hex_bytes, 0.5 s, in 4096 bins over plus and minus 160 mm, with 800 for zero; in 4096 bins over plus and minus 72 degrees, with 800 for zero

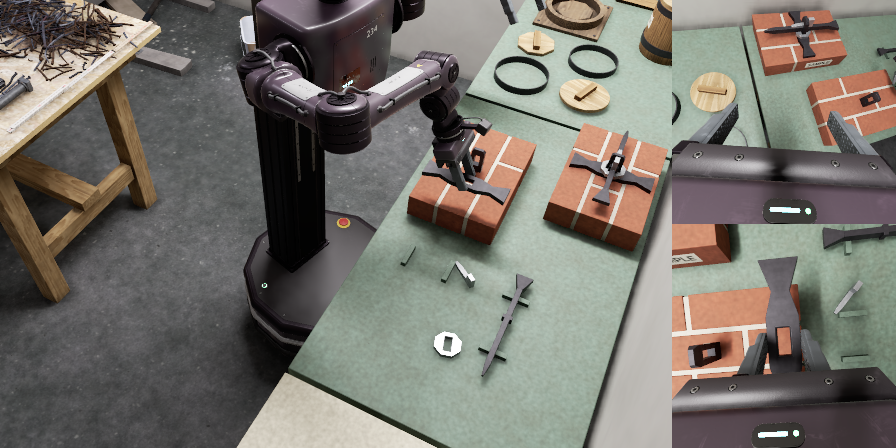R 295 1098 1068, 37 91 -20, -48 0 -88, 40. L 479 945 1498, 40 74 -54, -73 -10 -68, 110. Base. Camera 1252, 0 76 65, 100 0 0

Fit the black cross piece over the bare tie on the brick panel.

7B92306FA7FD7F87F5BB07FE7FC7FF800800800000800800800
